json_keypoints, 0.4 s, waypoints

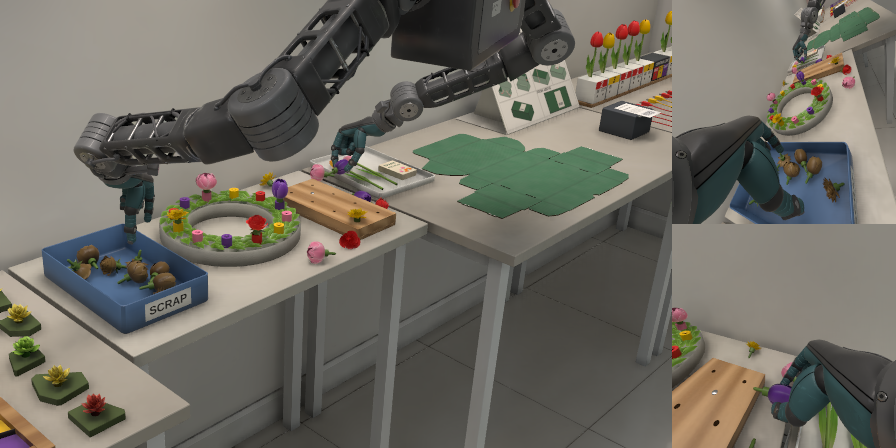R 342 -292 69, 14 42 -90, 95 -30 0, 12, tips 15 28 124, 16 65 125, 6 44 65, -10 42 57. L 418 398 165, 0 -1 -100, -32 95 -1, 48, tips 15 -4 124, 15 -89 125, 6 -44 74, -10 -40 66. Base. Camera -508 1560 866, 38 -82 -43, -90 -44 4
{"right": {"points": [325.5, -343.2, 176.3, 326.8, -287.5, 68.9, 357.2, -297.2, 68.9], "thumb": [15.2, 27.6, 123.7], "index": [15.9, 65.3, 124.7], "middle": [6.3, 43.8, 64.8], "ring": [-9.9, 41.6, 56.8]}, "left": {"points": [417.6, 398.7, 285.5, 407.0, 429.9, 165.2, 428.5, 365.8, 165.7], "thumb": [14.8, -3.7, 124.3], "index": [15.1, -89.2, 125.0], "middle": [6.4, -43.6, 73.9], "ring": [-9.8, -40.5, 65.6]}, "base": [0.0, 0.0, 0.000]}

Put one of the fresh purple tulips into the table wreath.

{"right": {"points": [325.5, -340.7, 185.2, 332.6, -288.9, 76.8, 351.7, -294.6, 77.1], "thumb": [16.2, 43.2, 119.7], "index": [17.3, 51.4, 120.7], "middle": [6.3, 44.3, 63.1], "ring": [-9.9, 41.7, 56.5]}, "left": {"points": [417.6, 399.1, 285.8, 407.1, 430.4, 165.5, 428.5, 366.3, 166.0], "thumb": [14.8, -3.3, 124.3], "index": [15.2, -89.9, 125.7], "middle": [6.5, -43.6, 73.8], "ring": [-9.8, -40.2, 65.4]}}
